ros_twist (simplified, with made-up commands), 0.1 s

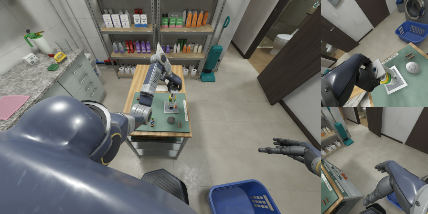R 436 -262 299, 17 57 -80, 79 -57 -23, 96, tips 15 -12 123, 21 106 124, 4 106 125, -13 107 122, -28 104 102. L 588 235 206, -4 6 -100, -50 86 7, 17, tips 17 -28 121, 18 -65 123, 5 -56 119, -10 -43 56, -22 -42 51. Head 32 53. Camera 101 32 728, 50 32 -80, 53 -85 -1

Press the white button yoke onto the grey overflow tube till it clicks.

right_twist: {linear: {x: 0.001, y: 0.000, z: 0.000}, angular: {x: 0.00, y: 0.00, z: 0.00}}
right_gripper: {position: 0.096}
right_thumb: {thumb_x: 0.000, thumb_y: 0.000, thumb_z: 0.000}
right_index: {index_x: 0.000, index_y: 0.000, index_z: 0.000}
right_middle: {middle_x: 0.000, middle_y: 0.000, middle_z: 0.000}
right_ring: {ring_x: 0.000, ring_y: 0.000, ring_z: 0.000}
right_little: {little_x: 0.000, little_y: 0.000, little_z: 0.000}
left_twist: {linear: {x: -0.003, y: 0.008, z: -0.022}, angular: {x: 0.00, y: 0.00, z: 0.00}}
left_gripper: {position: 0.001}
left_thumb: {thumb_x: -0.009, thumb_y: 0.024, thumb_z: 0.032}
left_index: {index_x: -0.010, index_y: 0.019, index_z: -0.025}
left_middle: {middle_x: 0.002, middle_y: -0.009, middle_z: 0.020}
left_ring: {ring_x: 0.000, ring_y: 0.000, ring_z: 0.000}
left_little: {little_x: 0.000, little_y: 0.000, little_z: 0.000}
head: {pan: 0.00, tilt: 0.00}
